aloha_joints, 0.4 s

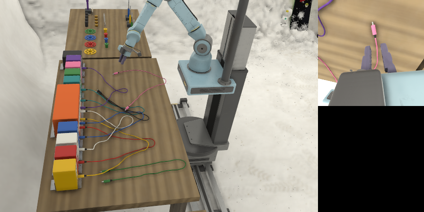R joints 22 36 22 117 -8 8 -26, 583 -8 87, 39 17 -91, 40 -92 0, 21. Torso joints 539. Base. Camera 714 1769 1138, -17 -77 -62, -98 16 7
[0.382, 0.628, 0.385, 2.038, -0.137, 0.145, -0.458, 0.29, 0.539, 0.000, 0.000, 0.000]

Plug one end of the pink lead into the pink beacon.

[0.320, 0.788, 0.337, 1.951, -0.138, 0.060, -0.441, 0.29, 0.539, 0.000, 0.000, 0.000]
